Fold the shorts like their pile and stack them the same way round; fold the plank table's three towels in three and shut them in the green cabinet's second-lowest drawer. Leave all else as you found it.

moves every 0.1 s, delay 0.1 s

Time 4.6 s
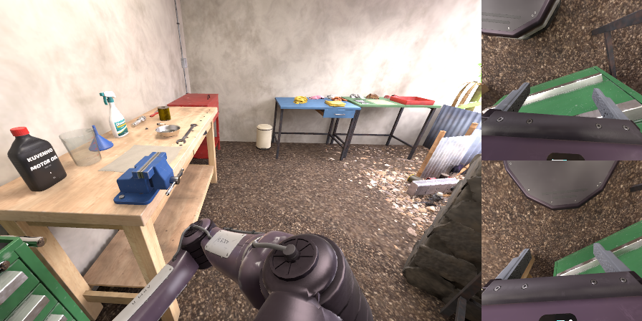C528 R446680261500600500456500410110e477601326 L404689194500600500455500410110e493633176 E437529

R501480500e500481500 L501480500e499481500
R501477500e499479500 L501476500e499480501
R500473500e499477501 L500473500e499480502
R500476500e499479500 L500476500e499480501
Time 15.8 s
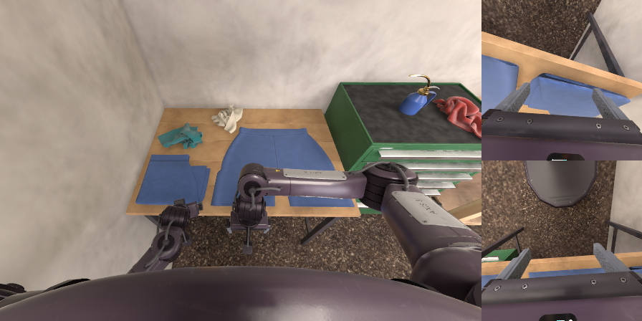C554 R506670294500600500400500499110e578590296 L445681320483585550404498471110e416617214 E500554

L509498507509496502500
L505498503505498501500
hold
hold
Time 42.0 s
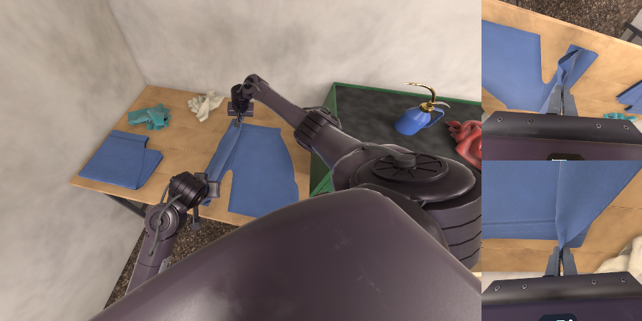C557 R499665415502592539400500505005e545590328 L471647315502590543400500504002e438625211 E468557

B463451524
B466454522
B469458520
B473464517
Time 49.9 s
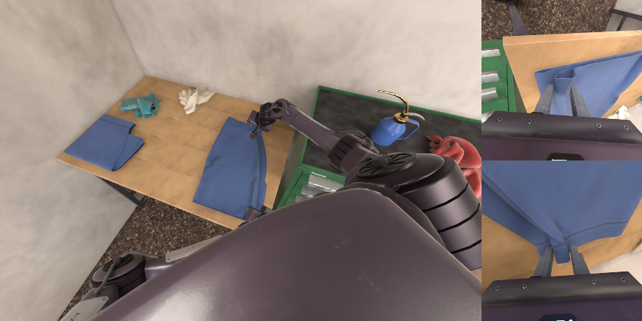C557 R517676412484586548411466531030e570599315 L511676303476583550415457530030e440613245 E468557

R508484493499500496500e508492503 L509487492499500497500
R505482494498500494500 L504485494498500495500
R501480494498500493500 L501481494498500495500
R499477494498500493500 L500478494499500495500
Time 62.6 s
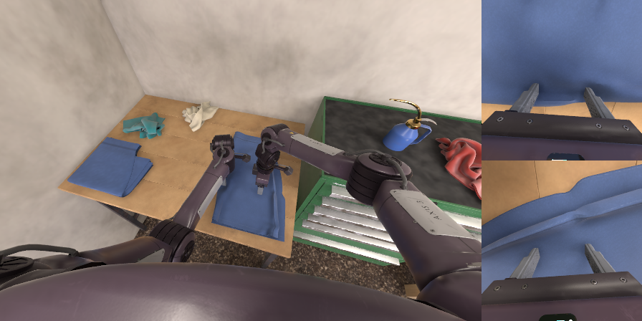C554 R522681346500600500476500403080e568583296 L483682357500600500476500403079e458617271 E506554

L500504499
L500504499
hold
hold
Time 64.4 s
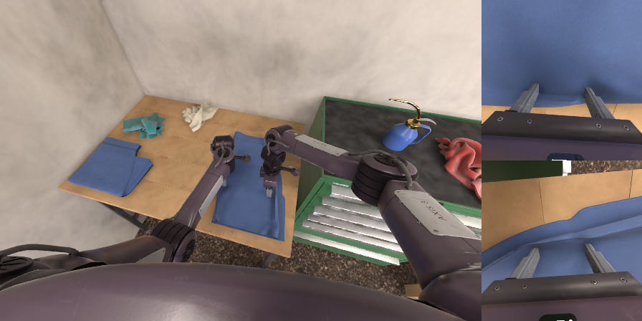C554 R532682344510599498476500403080e571583296 L483683357500600500476500403079e459617272 E506554

R515499495498500496500
R515499495499500495500
R513499496499500495500
R510498497499500496500
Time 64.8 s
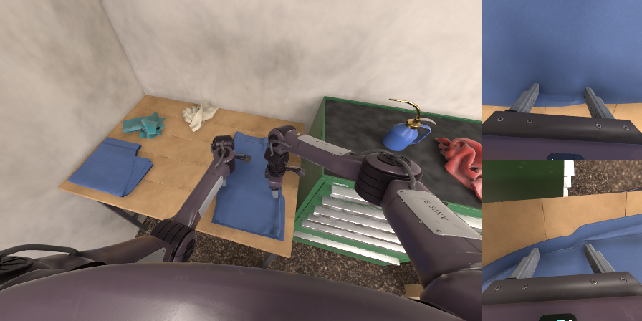C554 R539682342516599496476500403080e572583296 L483683357500600500476500403079e459617272 E506554

R507496497499500496500
R505492498
R503490498e500491505
R502490499500500499500e499489505
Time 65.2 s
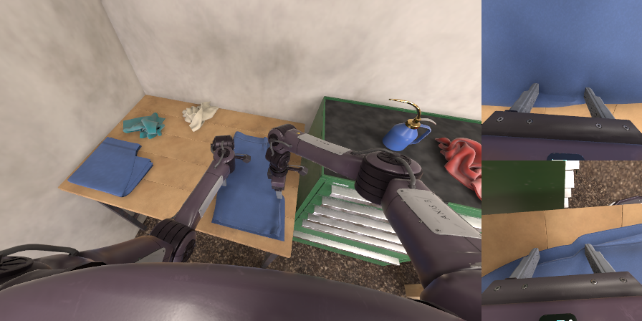C554 R542680341522597494476500403080e572582296 L483683357500600500476500403079e459617272 E506554

R501491499e498492504
R500494499
hold
hold
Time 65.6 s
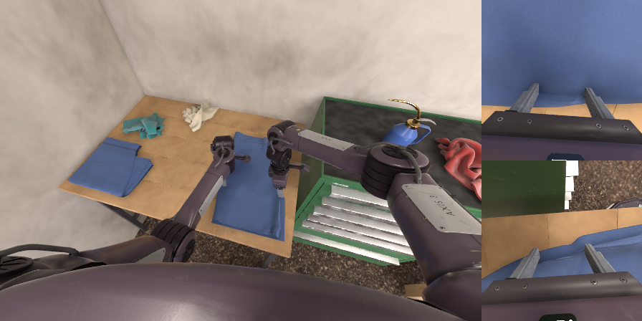C554 R543677341522597495476500403080e573578298 L483683357500600500476500403079e459617272 E506554

hold
R494500501501500503500
R489500502502500506500e503497501
R486501503502500509500e505495501
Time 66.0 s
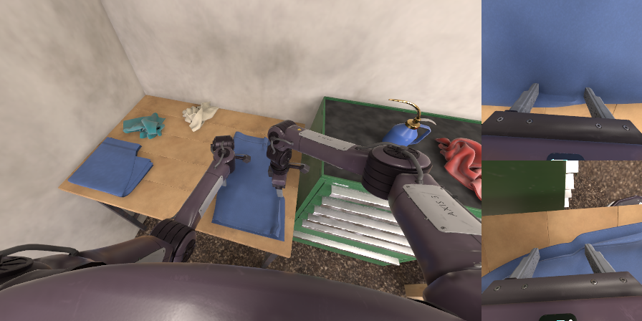C554 R541677342519598495476500403080e574578297 L483683357500600500476500403079e459617272 E506554

R483501505502500510500e505498499
R482501506503500511500e506502498
R480503505503500510500
R482509505502500506500
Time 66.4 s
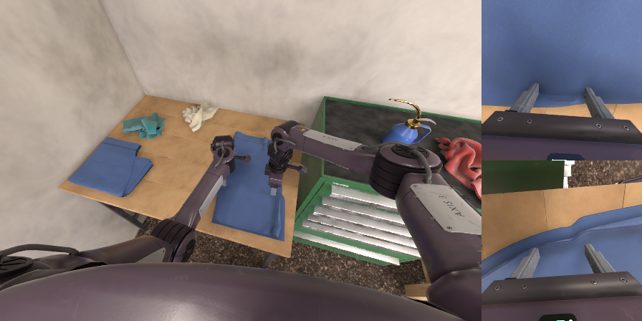C554 R534677344504600499476500403080e577577297 L483683357500600500476500403079e459617272 E506554

R486513504
R492509502
R497503500
L499503498
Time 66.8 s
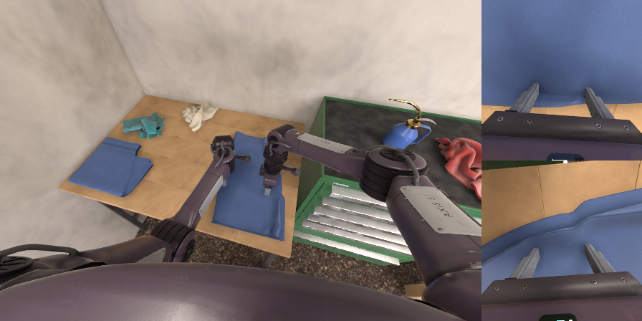C554 R529682346501600500476500403080e573580297 L483683357500600500476500403079e459617272 E506554

hold
hold
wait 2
R500501499
R500503499
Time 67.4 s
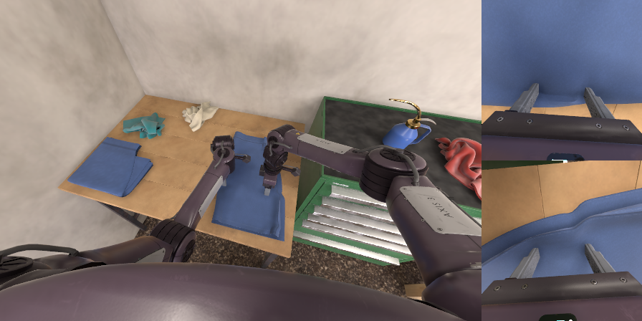C554 R529682345501600500476500403080e573580297 L483683357500600500476500403079e459617272 E506554

R500503499
R500503499
R500504499 L499504499
R500504499
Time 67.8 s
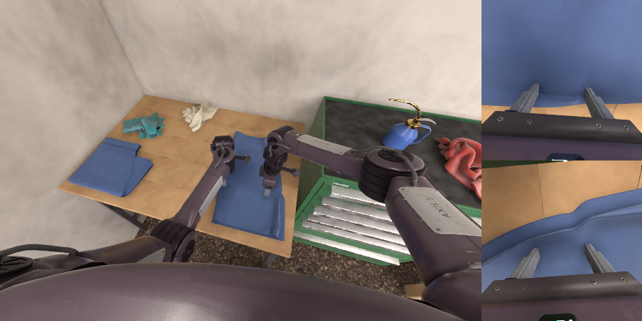C554 R529683346501600500476500403080e573580297 L483683357500600500476500403079e459617272 E506554

hold
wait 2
R500503499500500500497 L499504498500500500497
hold
L499503499
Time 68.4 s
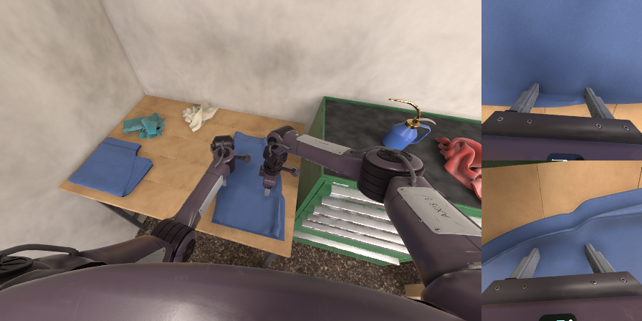C554 R529683346501600500476500403080e572580297 L483683357500600500476500403079e459617273 E506554

hold
R500503499500500500497 L499504498
L499504498500500500497
R500503498500500500497
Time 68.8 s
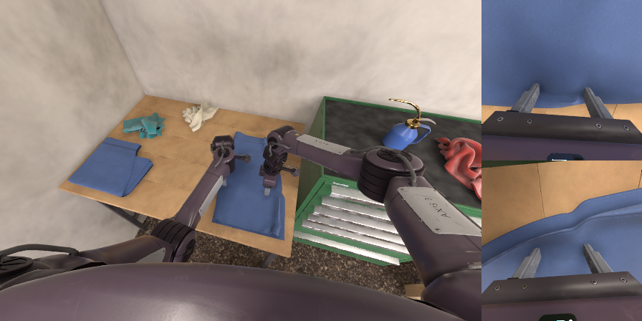C554 R529683346501600500476500403075e572580297 L483683357500600500476500403074e459617272 E506554

L499503498500500500497
R500503498500500500497 L499504498
L499504498500500500497
R500503499500500500497
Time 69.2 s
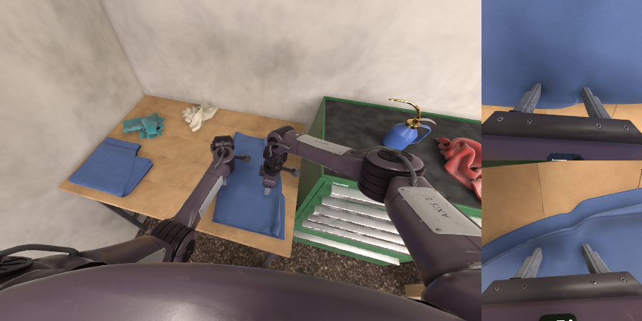C554 R529683346501600500476500403070e573580297 L483683357500600500476500403070e459617272 E506554

L499504498500500500497
R501503498500500500497
L499504499500500500497
R500503499500500500497
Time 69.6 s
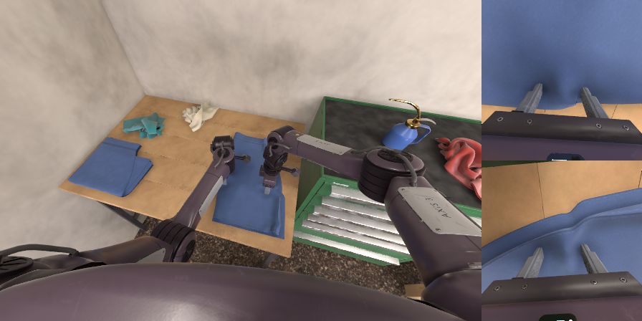C554 R529683346500600500476500403065e573580297 L483683357500600500476500403065e459617272 E506554

L499504498500500500497
R500503498500500500497
L499505498500500500497
R501503498500500500497
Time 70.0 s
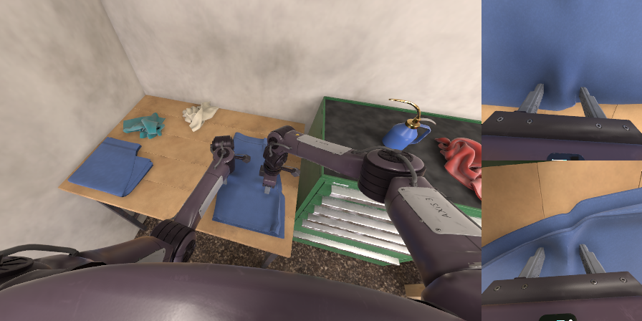C554 R529683346500600500476500403061e573581297 L483683357500600500476500403060e459617272 E506554

L499504498500500500497
R501503499499500500497
R501504499 L499504498500500500497
R500504499500500499497
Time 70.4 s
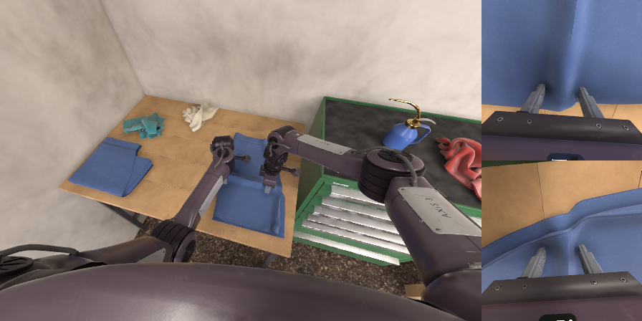C554 R529683346500600500476500403056e573581297 L483683357500600501476501403056e459617272 E506554

R500503498 L499505498499500501497
R501503498500500500497
L499504498500500500497
R500503498500500500497 L499504498
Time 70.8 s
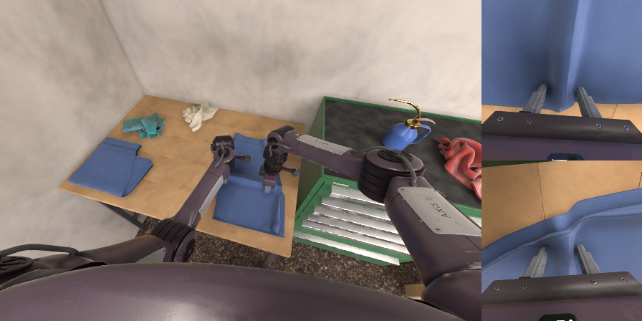C554 R529683346500600500476500403051e573581297 L483683358500600500476500403051e459617273 E506554

L499504498500501500497
R501503498500500500497
L499505498500500500497
R501503498499500500497
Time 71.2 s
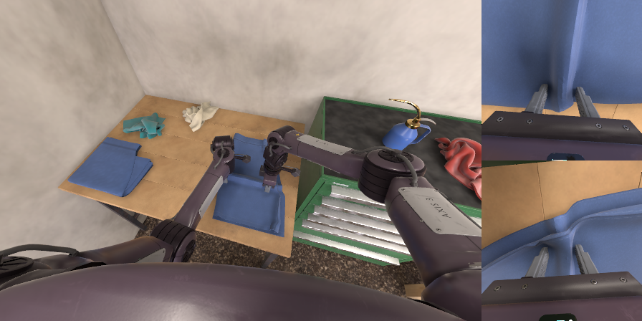C554 R529683346500600500476500403047e573581297 L483683357500600501475501403046e459617272 E506554

L499504498499500500497
R500503499500500499497
L499504498500500501497
R500504498500500500497
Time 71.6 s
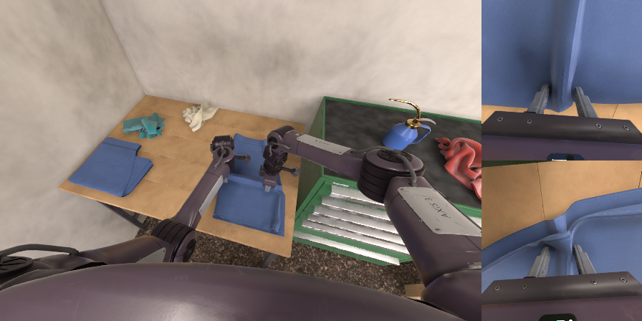C554 R529683346501600500476500403042e572581297 L483683358500600500476500403042e459617272 E506554

R500503498 L499505498500500500497
R501503498500500500497
L499504498499500500497
R501503498500500500497
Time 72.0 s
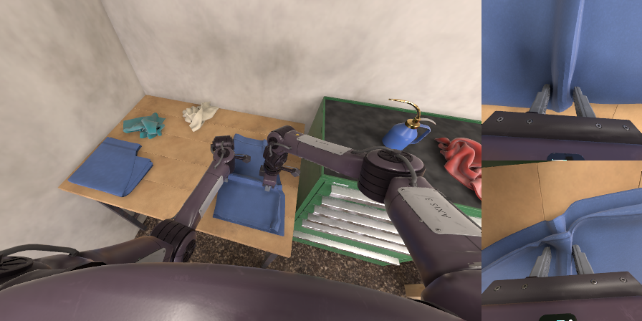C554 R529683346500600500476500403037e573581297 L483683358500600500476500403038e459617272 E506554

L499505498500500500497
R500503499499500500497
L498504497500500500497
R500503498500500500497
